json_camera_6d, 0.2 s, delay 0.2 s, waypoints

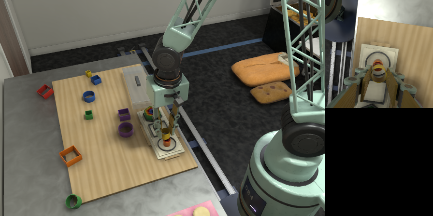R 11 81 1118, -2 72 70, -93 23 -27, 35. Base. Camera 925, 1 -73 -68
{"arm": {"position": [0.011, 0.081, 1.118], "rotation": [0.359, 0.655, -0.665, -0.933, 0.235, -0.272], "gripper": 0.035}, "base": [0.000, 0.000, 0.000]}

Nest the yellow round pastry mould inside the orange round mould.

{"arm": {"position": [0.017, 0.088, 1.116], "rotation": [0.359, 0.644, -0.676, -0.933, 0.241, -0.266], "gripper": 0.026}, "base": [0.000, 0.000, 0.000]}
